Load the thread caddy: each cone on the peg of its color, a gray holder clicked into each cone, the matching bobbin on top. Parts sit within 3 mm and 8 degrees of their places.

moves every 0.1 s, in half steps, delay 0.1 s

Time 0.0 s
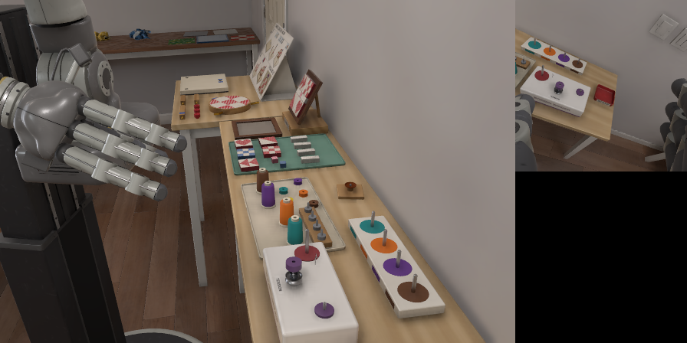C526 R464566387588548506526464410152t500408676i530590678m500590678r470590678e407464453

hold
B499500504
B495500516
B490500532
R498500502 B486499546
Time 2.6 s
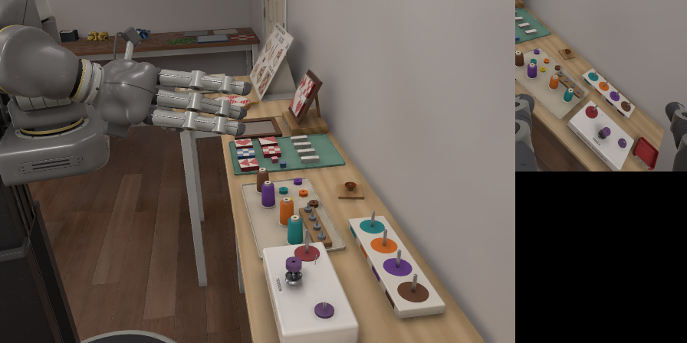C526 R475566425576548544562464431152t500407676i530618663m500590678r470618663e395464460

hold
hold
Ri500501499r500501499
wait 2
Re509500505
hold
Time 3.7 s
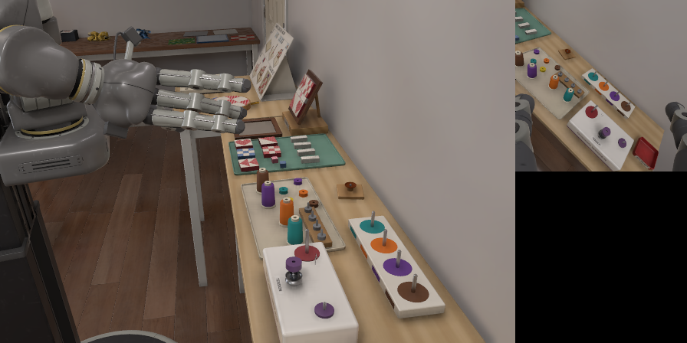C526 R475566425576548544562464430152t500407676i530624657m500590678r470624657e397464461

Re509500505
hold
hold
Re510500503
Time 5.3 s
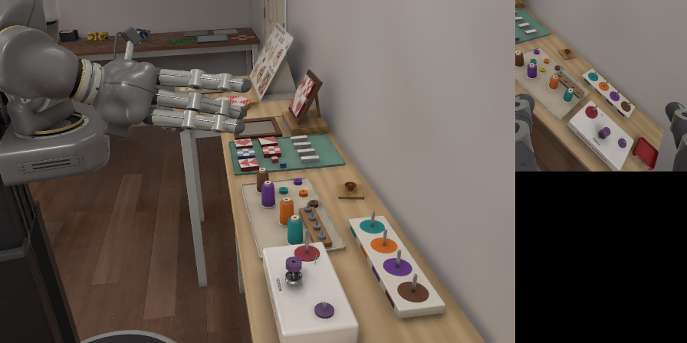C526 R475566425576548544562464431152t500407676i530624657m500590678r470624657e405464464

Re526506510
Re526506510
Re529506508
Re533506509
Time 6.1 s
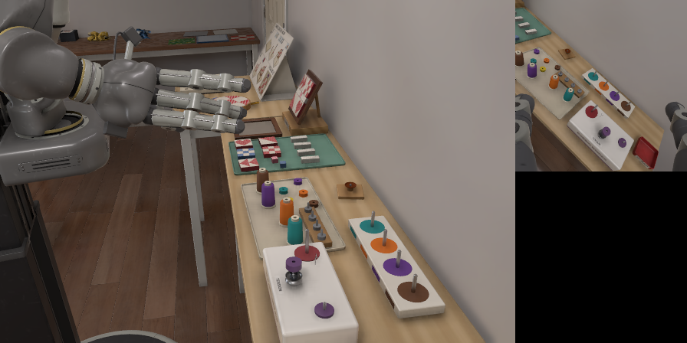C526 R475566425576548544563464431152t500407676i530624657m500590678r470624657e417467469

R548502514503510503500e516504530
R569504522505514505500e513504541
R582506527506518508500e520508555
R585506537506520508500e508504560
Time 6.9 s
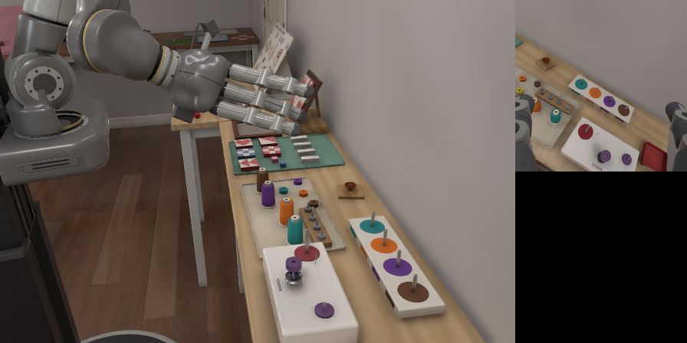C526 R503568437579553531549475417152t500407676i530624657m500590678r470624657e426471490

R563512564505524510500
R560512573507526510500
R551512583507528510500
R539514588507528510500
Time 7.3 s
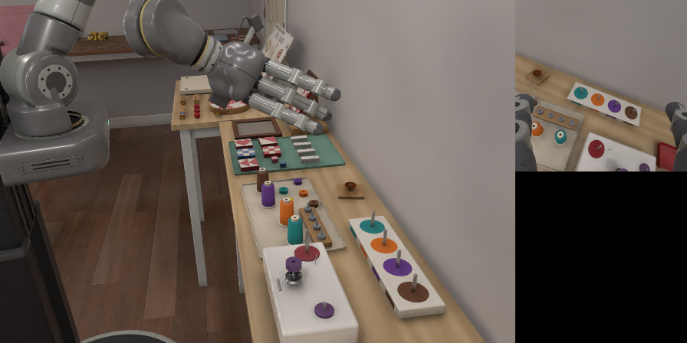C526 R517570450579558520535483408152t500407676i530624657m500590678r470624657e430481516

R524514596507528510500
R513514601507528510500
R498514603507528510500
R484514599507528510500
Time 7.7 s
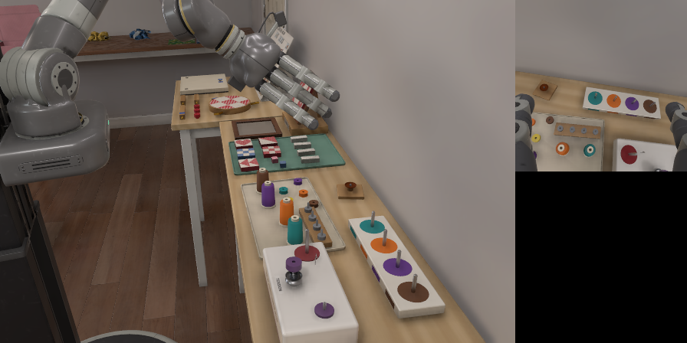C526 R523573471576564506516491402152t500407676i530624657m500590678r470624657e420499546

R471514596507528510500
R461514593507526510500
R454512587507524510500
R451512576506520508500
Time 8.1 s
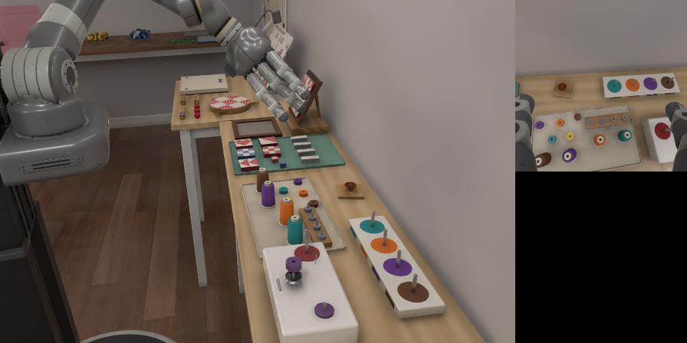C526 R517577492571570494495497400152t500407676i530624657m500590678r470624657e397516564

R459510555504516507500
R469506535505510505500
R487504515503504503500
hold
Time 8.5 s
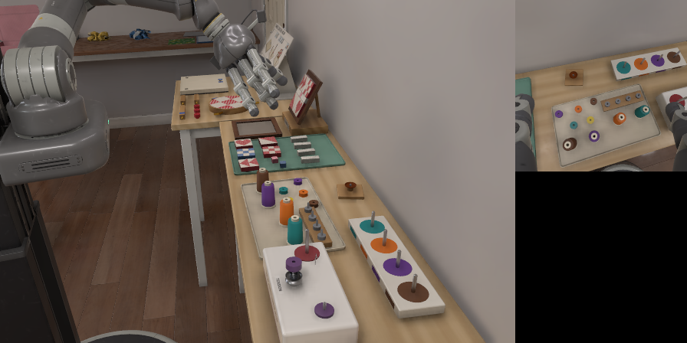C526 R508578505567573488483500402152t500407676i530624657m500590678r470624657e380527568

hold
R500500500
Rt500505500m500495500
R499508502t500512500m500488500
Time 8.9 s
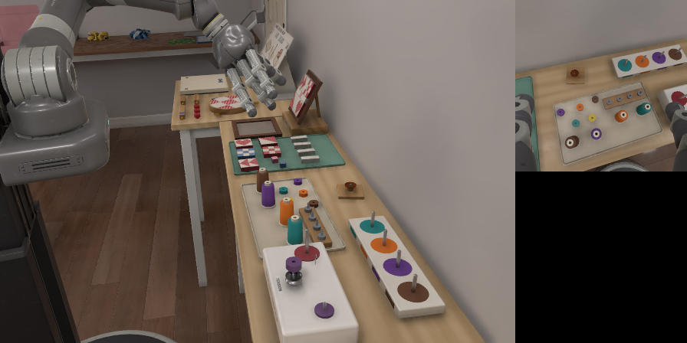C526 R508579506566574488483500402152t500407676i530624657m500590678r470624657e380527568

R498518506500502500500m500489500
R495524509500504500500t500510499m500489499
R494530513t500508499m500489499
R494538515499504498500t500507500m500489500
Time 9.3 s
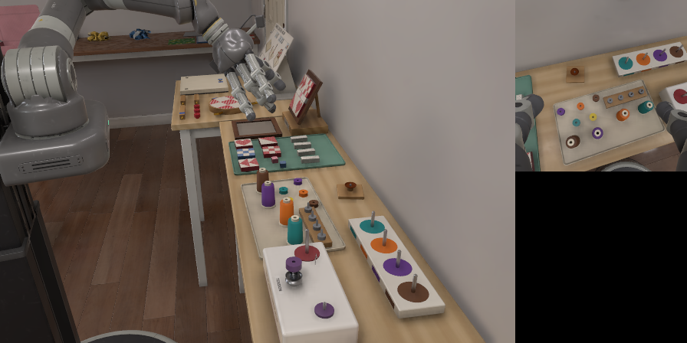C526 R507582507566574487481500402134t500419676i530624657m500577678r470624657e379530569

R494546515499504498500t500507500m500488500
R493548517501504498500t500507500m500487500
R495546517501504498500t500507500m500488500
R495548519499504498500t500508500m500488500
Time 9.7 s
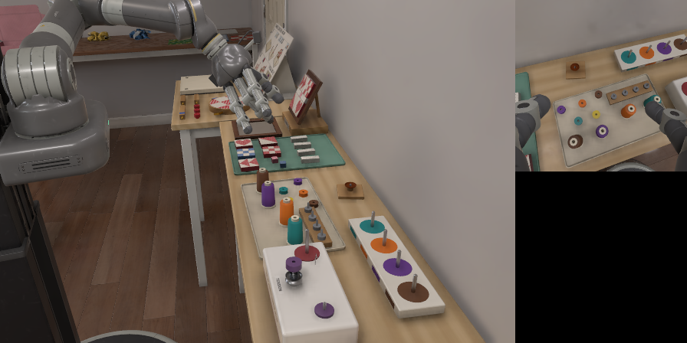C526 R506591510567573485478500402111t500428676i530624657m500562678r470624657e375540571

R492548521499504498500t500508500m500488500
R493548519501504498500t500509500m500488495
R493548517500504500500t500510500m500488490
R493548517498504499500t500510499m500487483
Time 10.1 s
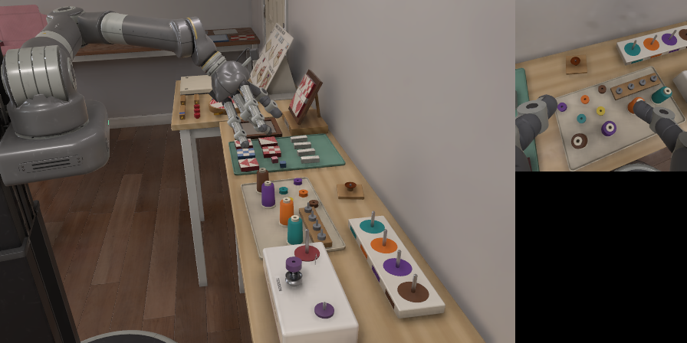C526 R505602515568572482475500403088t500436676i530624657m500547677r470624657e370551572

R493548519499504498500t500510499m500493489
R493548519501504498500t500509500m500497493e476556495
R493548519501504498500t500512493m500498497e477548493
R495548519501504498500t500512489e479542492
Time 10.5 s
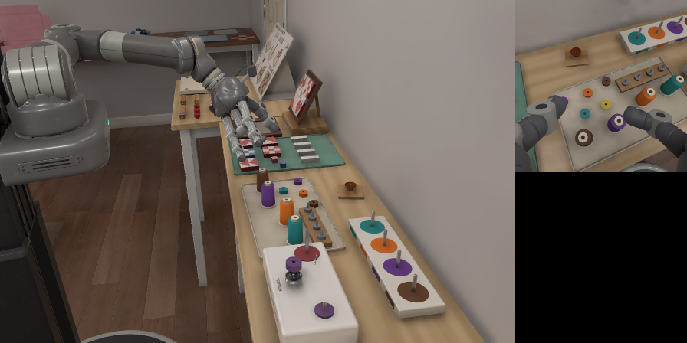C526 R503613519568571480471500404065t500447676i530624657m500535662r470624657e365563572

R495546519501504498500t500512485m500499499e482542491
R493548517498504499500t500512491i500499501m500495498r500499501
R493548517498504499500t500515498i500495505m500481493r500495505
R493546517501504498500t500499499i500501500m500501500r500501500
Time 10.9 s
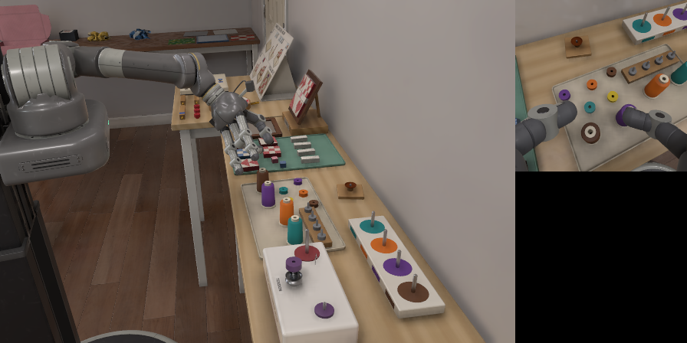C526 R502624523568570477468500405047t500462662i530624657m500533660r470624657e361572570

R494542515501504498500t500497496
R498536508t500495497i500502498
R499530504
R499522502t500499499
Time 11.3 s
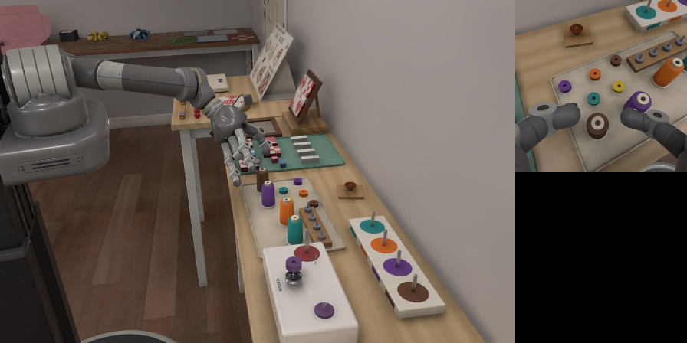C526 R501633526568569475465500406044t500465659i530624658m500532660r470624658e358579568

R500514500t500500499i500503497
R500508500
hold
hold
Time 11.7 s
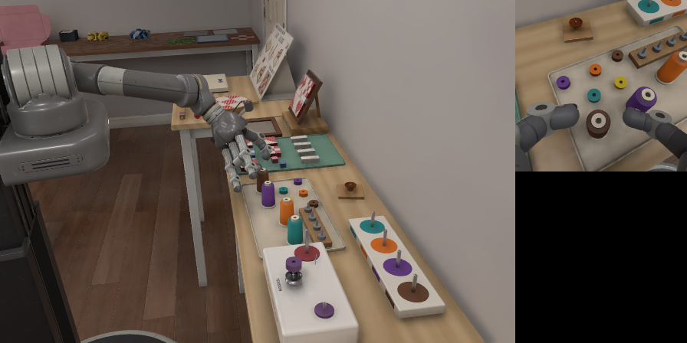C526 R501637526568569475466500406046t500464658i530622659m500534660r470624658e358581567

R500502500t500499500i500503497m500499500
R501518498t500503500m500495500
R501536498e498510499
R500540500i500503497m500495500e501500502
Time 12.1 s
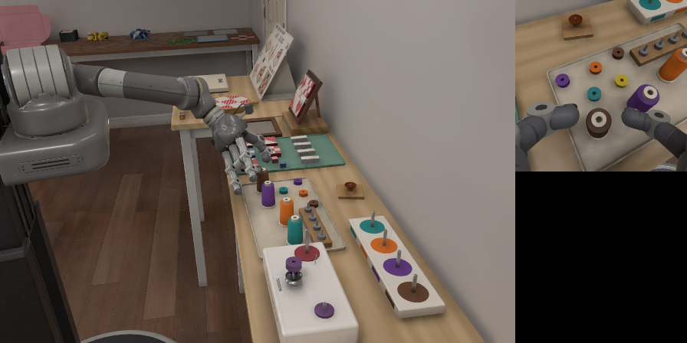C526 R501640526568569475466500406043t500465658i530622660m500531660r470624658e358582567

R499536502t500506500m500495500e502504501
R500526500m500496500e499512498
R499516498t500505500m500496500e499508498
R498506499500500500500t500504500m500496501e498502499
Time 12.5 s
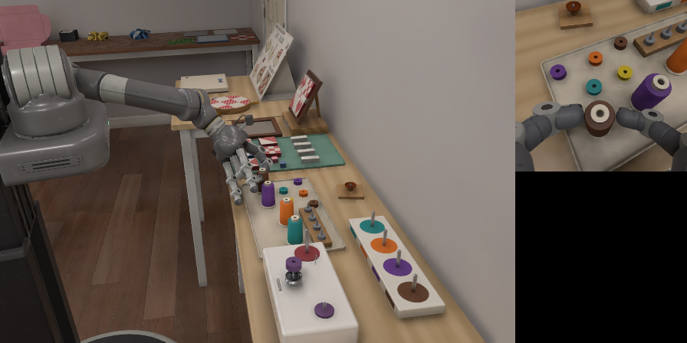C526 R501647526568569475466500406032t500470658i530621660m500526660r470624658e359584567

R500502500t500498500m500499501e496500501
Rt500501499i500503498m500497499r500499500
Rt500504498i500499501m500492496r500496503
Rt500507497i500494505m500489495r500493506
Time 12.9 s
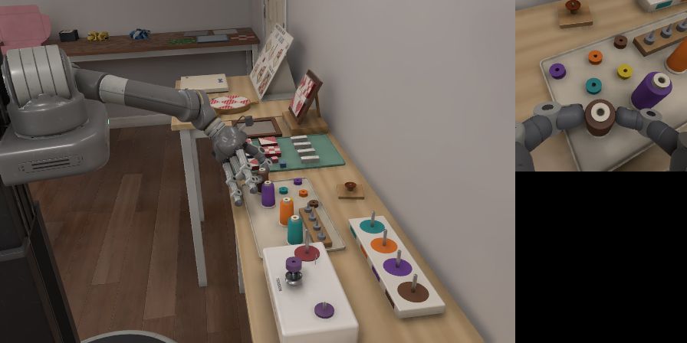C526 R500647526568568475466500406030t500470658i530622659m500524660r470622660e358584566

Rt500506497i500492506r500493506
R500494500t500508497i500491507m500489495r500494504
R500486500i500492505r500494504
R501468498t500507498i500492505r500495503
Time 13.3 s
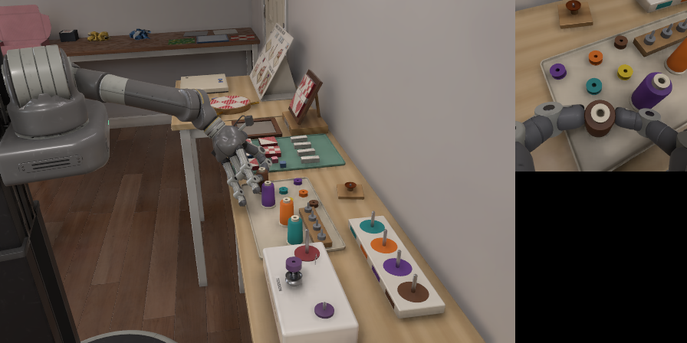C526 R500646526568569475466500406027t500472657i530613666m500523659r470611668e358583567

R501450496i500492505r500493504
R511432484i500492505r500493504
R521424469i500492504r500493504
R534438445r500494503
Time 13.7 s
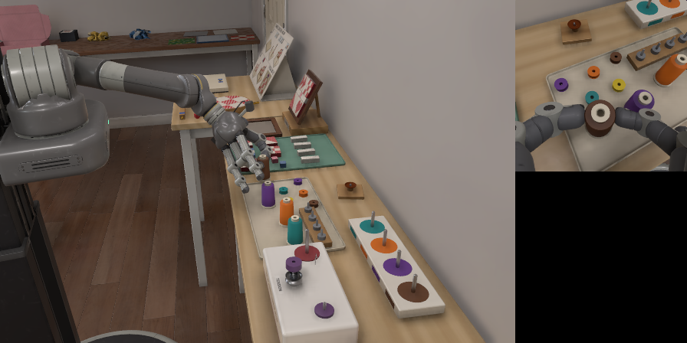C526 R502634523568569475466500406027t500472657i530604672m500523659r470604672e360576569

R546456426e578496518
R553466415i500495502r500496502e591512516
R556472414r500496502
R554476413
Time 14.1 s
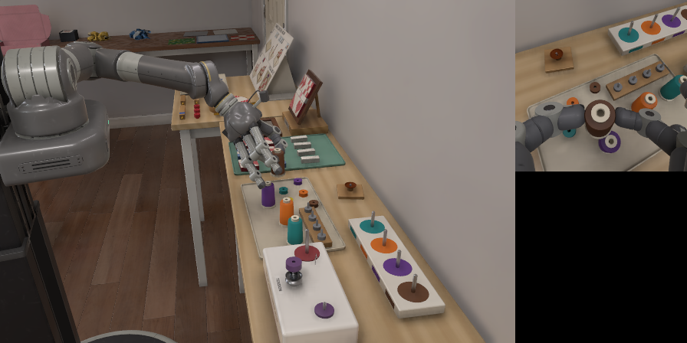C526 R512624507568569475466500406027t500472657i530597675m500523659r470599675e376573573

R554478413
R554480413
R554480412e611512484
R554482412e611510476
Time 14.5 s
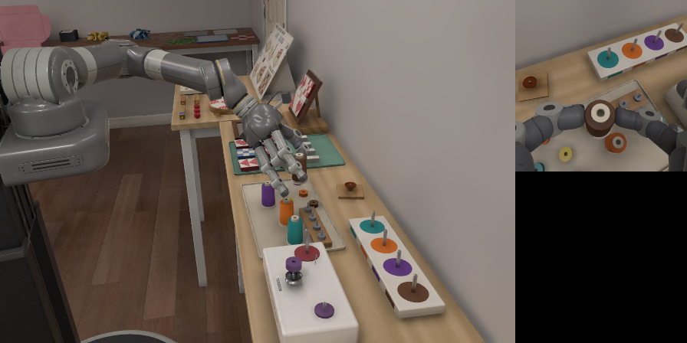C526 R524620488568569475466500406027t500472657i530595676m500523659r470596676e401572573

R554484413
R556486414
R554484412
R554484412e600494449
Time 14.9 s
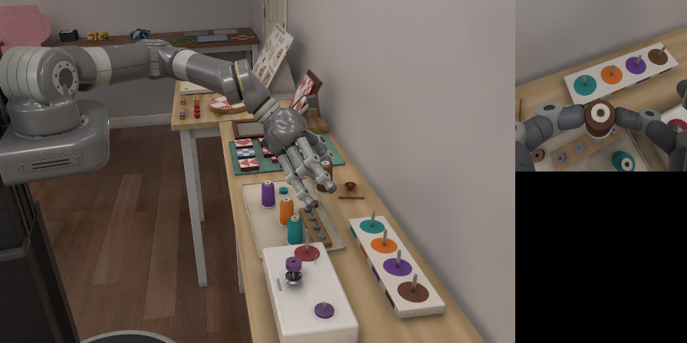C526 R537616469568569475466500406027t500472657i530595676m500523659r470596676e427572565

R554486413e593500443
R554488413
R554488413
R554490412
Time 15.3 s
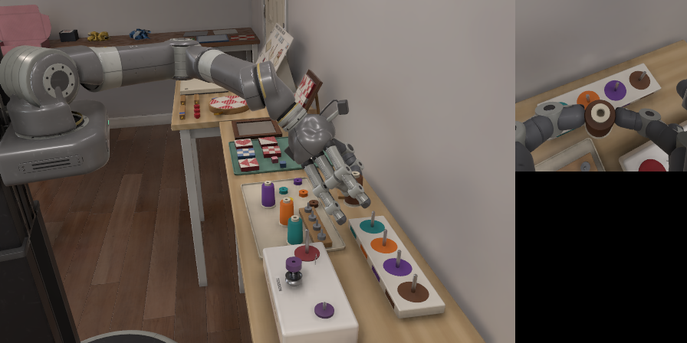C526 R549613449568569475466500406027t500472657i530595676m500523659r470596676e448570553

R554492412e571502427
R556494412
R556500414
R553508415e552506421
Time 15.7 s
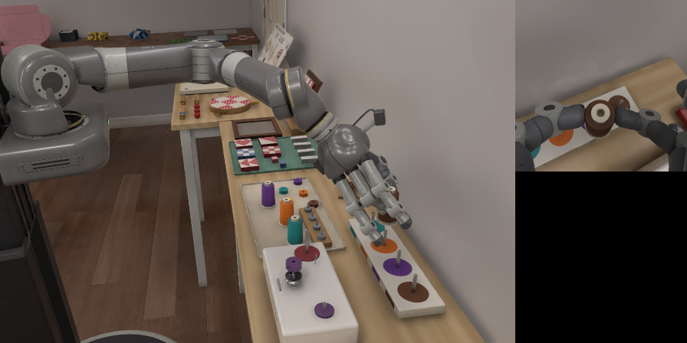C526 R562612429568569475466500406027t500472657i530595676m500523659r470596676e465568535

R550522421
R536552448
R517576476e505548476
R505572495
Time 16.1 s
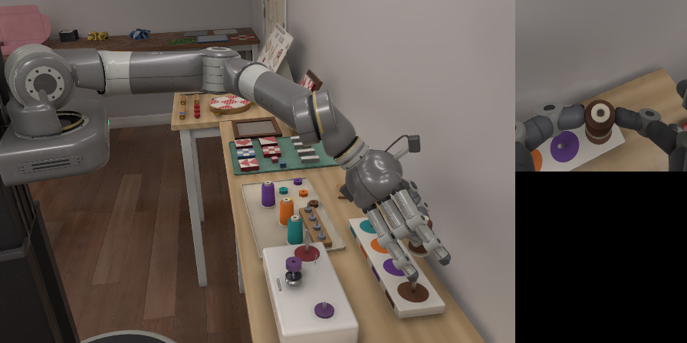C526 R571620414568569475466500406027t500472657i530595676m500523659r470596676e475570519

R499552502499502498500
R499526504
hold
hold
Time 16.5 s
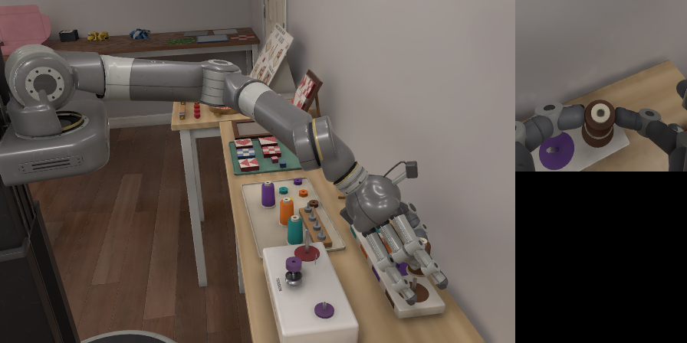C526 R571629414568568474465500406027t500472657i530595676m500523659r470596676e475578518

R500500500
hold
R500504500496500499500
R499508502494500500500
R499520502
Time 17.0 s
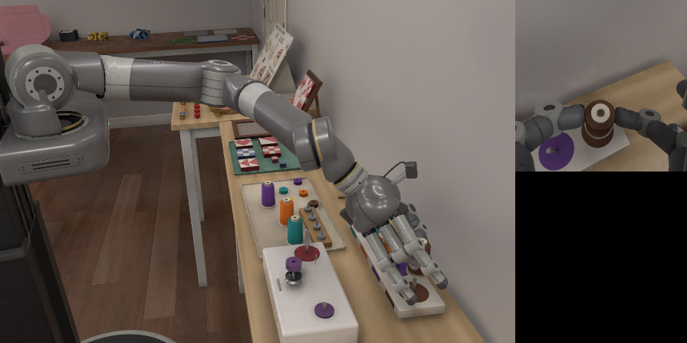C526 R571630414569568474465499406027t500472657i530595676m500523659r470596676e474578518

R499530502498500499500
R498538499e492532500
R500538500
R500534500
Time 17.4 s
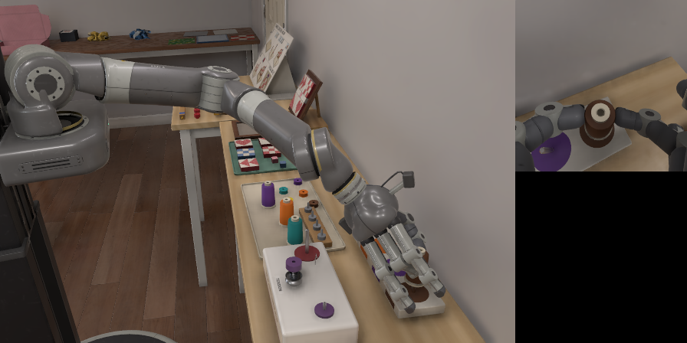C526 R571636414569567472465497406027t500472657i530595676m500523659r470596676e473583518

R498524499
R498512499
R500504500
hold
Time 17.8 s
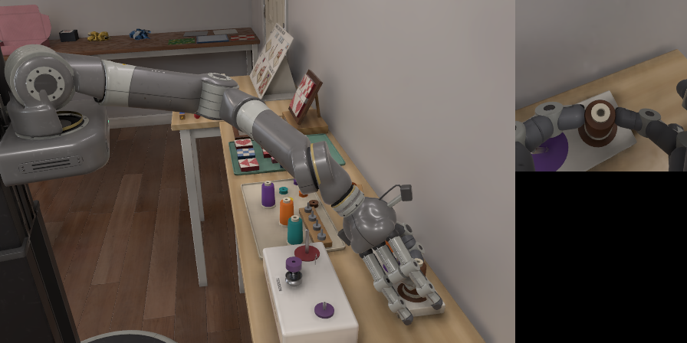C526 R571641415569567472465497406027t500472657i530595676m500523659r470596676e472586518

hold
Rt500505498m500491496r500499500
R500500500t500502500m500497499
Rt500499500m500501500r500501500
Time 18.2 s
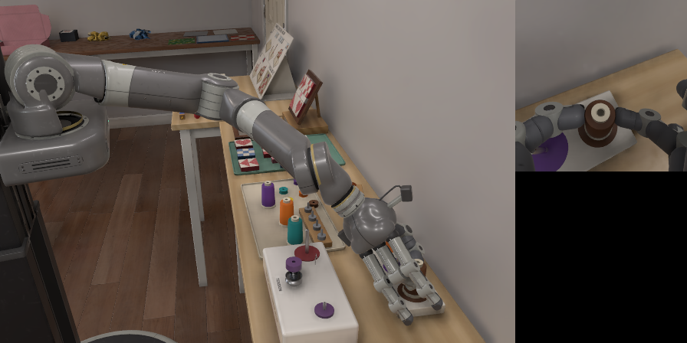C526 R571642414569567472465497406027t500472657i530595676m500523659r470596676e472586518

R500496500t500498500m500502500r500501500
R500480500t500496500m500503500
R500460500t500495500m500504500
R500434500t500493500i500514493m500508500r500514492e507466504
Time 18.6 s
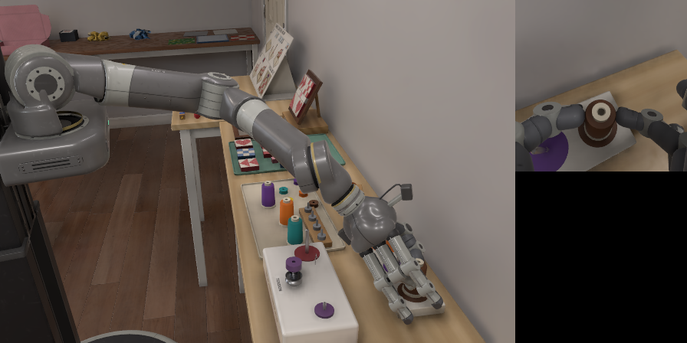C526 R571640414569567472465497406032t500470658i530595676m500526660r470596676e472585518

R498412501t500495500i500520489r500517490e509452507
R490406514t500497500i500522486r500516490e503446518
R479412531i500515489r500515489e493448533
R462434554i500511491r500512490e473466557
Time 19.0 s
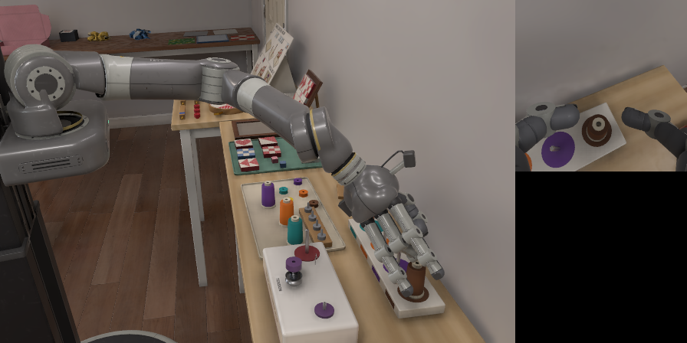C526 R570623416569567472465497406045t500464657i530613666m500533660r470611668e473575521

R448460573r500509492e459476571
R441480583502500501500i500504497r500505496e446488580
R438492586i500502498r500503498e438496580
R438500584e432500576
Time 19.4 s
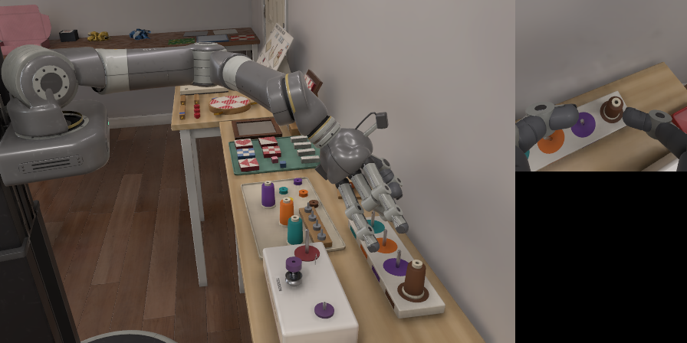C526 R559612430569567473465497406046t500464657i530624658m500534660r470623658e465570536

R438506586e425504574
R438510586e420504569
R438512584501498502500e414506567
R438514584e410508560
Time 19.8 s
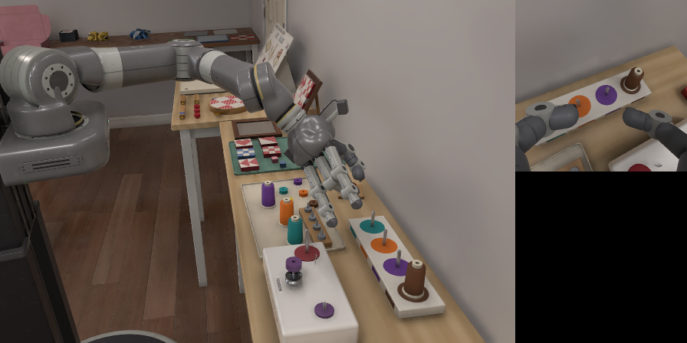C526 R546612449569567473465498406046t500464657i530624657m500534660r470625657e448570553

R438516584e400508559
R438516586502500501500e393508553
R438516584e389506545
R438518584e386506536
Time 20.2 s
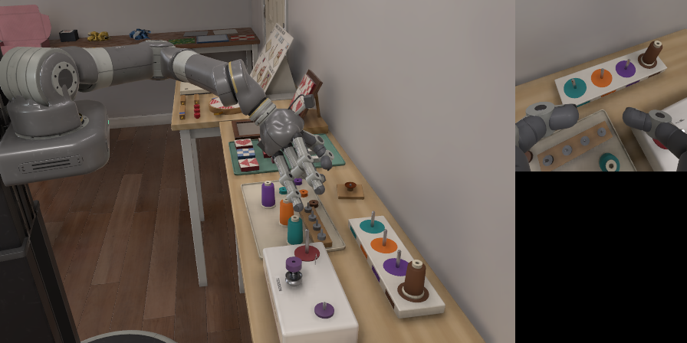C526 R532615468569567474466499406046t500464657i530624657m500534660r470625657e426573566

R440518585501500502500e380502532
R440520585e379498524
R441522583e377498515
R439526582e379502503
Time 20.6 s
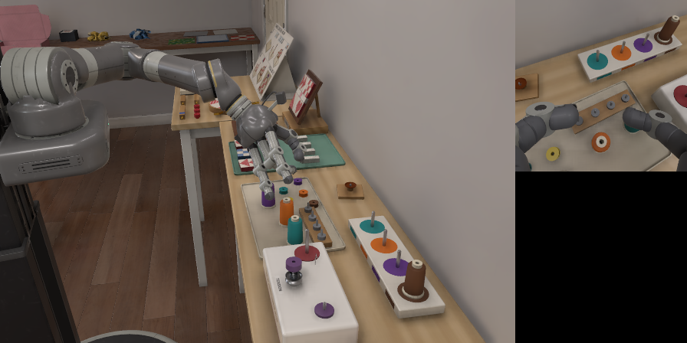C526 R518619487569568474466499406046t500464657i530624657m500534660r470625657e399574573

R442530579e385502494
R455546564e407510490
R468560545502500501500
R485560525
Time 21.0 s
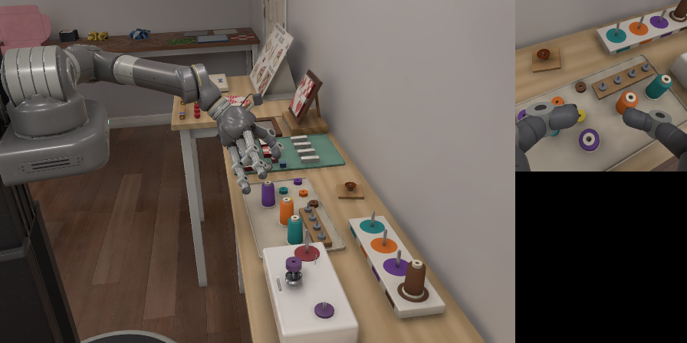C526 R506626503569568474466499406046t500464657i530624657m500534660r470625657e374575572

R493548509
R498526499
R501508498
hold
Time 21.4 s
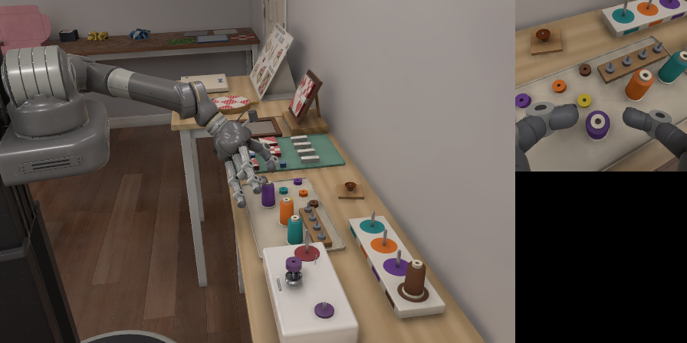C526 R504636506569568475465500406046t500464657i530624657m500534660r470625657e369581570

hold
R499518502t500503500m500496500
R499538504t500504500m500495500
R499544504m500495500e499514496
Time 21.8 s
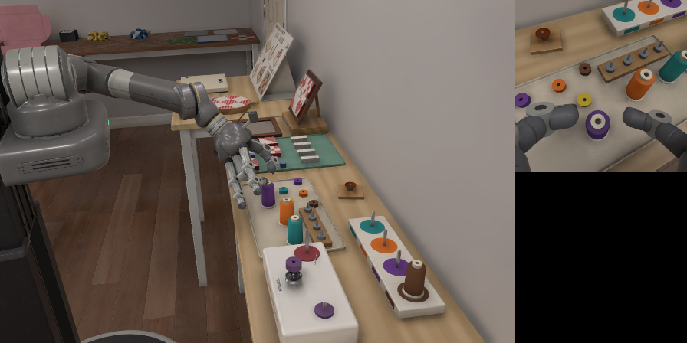C526 R504638506569568475466500406045t500464657i530624657m500533660r470625657e369582570

R499538502t500506500m500495500e508494502
R500526500m500495500e508494502
R500516500t500505500m500495500
Rm500495500
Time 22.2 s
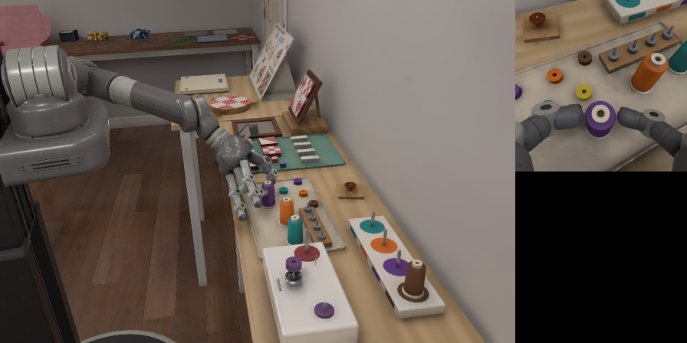C526 R504646507569568475466500406033t500470658i530624657m500527660r470625657e370584570

Rt500498500m500499500
Rt500501499i500498502m500496498r500499501
Rt500504498i500495504m500492496r500495504
R500494500t500506497i500493506m500489495r500492507
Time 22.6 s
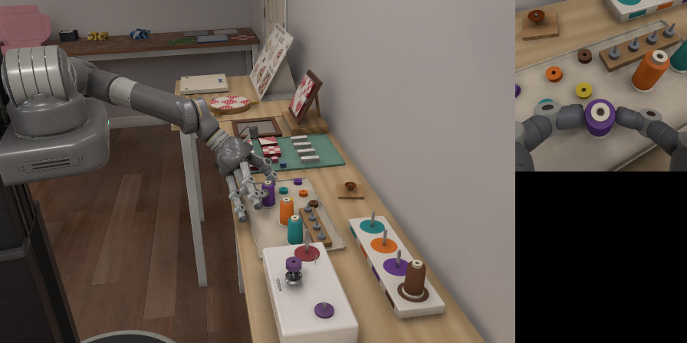C526 R504647507569568475466500406031t500470658i530624657m500524660r470625657e370584569

R500486500i500492506r500492506
R501468498t500507498i500492506m500489496r500492506
R503450497t500507498i500492506r500492506
R510430486i500492505r500492505
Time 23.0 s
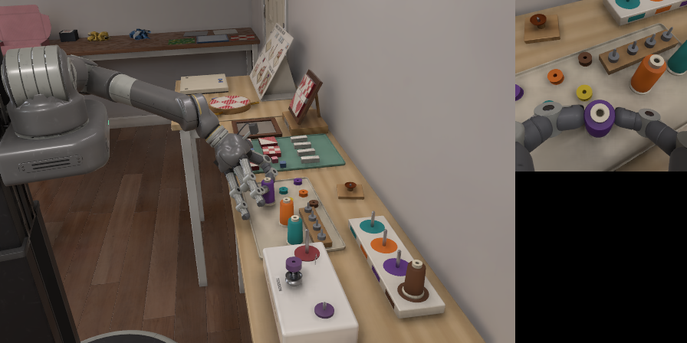C526 R504644507569568475466500406027t500472657i530615664m500523659r470615665e370581570

R524420474499502502500t500507498i500492505r500492505
R543432452499506502500i500492505r500492505
R559450434500508500500i500492505r500492505
R566462427501508498500i500492504m500488495r500493504
